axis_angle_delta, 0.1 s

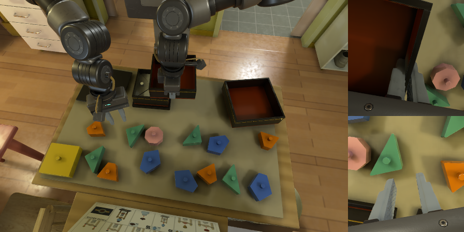R 610 -124 113, 13 7 -99, 37 -93 -2, 30. L 505 53 134, 0 0 -100, 100 5 0, 5. Base. Camera 884 85 696, -46 -3 -89, -8 100 1

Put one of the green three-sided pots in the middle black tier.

right position: 4.6 -3.0 -0.8; rotation: 0.07 -0.38 0.92 8.7
left position: -0.1 -5.1 0.0; rotation: 0.00 0.01 -1.00 2.0; gripper: 0.0
base: 0.0 0.0 0.0
